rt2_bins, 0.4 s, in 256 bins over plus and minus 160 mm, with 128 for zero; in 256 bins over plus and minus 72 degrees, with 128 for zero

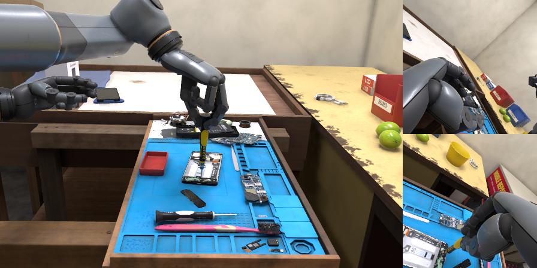R 729 -150 129, 4 -8 -100, 76 -65 9, 4, tips 17 35 123, 24 55 124, 6 56 124, -14 43 56. L 540 26 150, 89 -45 -6, -46 -89 -5, 42, tips 17 -17 124, 26 -76 124, 6 -75 124, -13 -41 66. Camera 451 -746 353, 39 85 -36, 91 -40 3

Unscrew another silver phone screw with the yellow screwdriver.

0 125 129 127 128 128 210 255 128 128 128 128 128 128 128 128 128 128 128 128 128 128 128 128 128 128 144 128 128 128 128 128 128 128 128 128 128 128 128
